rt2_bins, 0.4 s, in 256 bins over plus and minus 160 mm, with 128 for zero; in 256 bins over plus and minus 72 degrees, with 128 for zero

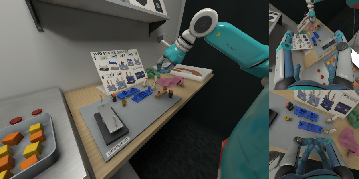R 381 -449 1060, 58 -1 -81, -34 -91 -23, 6, tips 0 -11 121, 7 0 120, 0 8 121, -7 0 120. L 418 93 1265, 1 -89 -46, -100 -1 0, 126, tips 0 73 123, 73 0 123, 0 -73 123, -73 0 123. Base. Head -42 28. Camera 144 -61 1182, 66 -59 -47, -67 -74 0

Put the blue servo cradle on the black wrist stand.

0 150 135 98 129 136 115 228 128 126 131 135 128 132 128 135 131 121 128 132 128 128 128 128 128 128 0 128 128 128 128 128 128 128 128 128 128 128 128 128 128 128 128 128
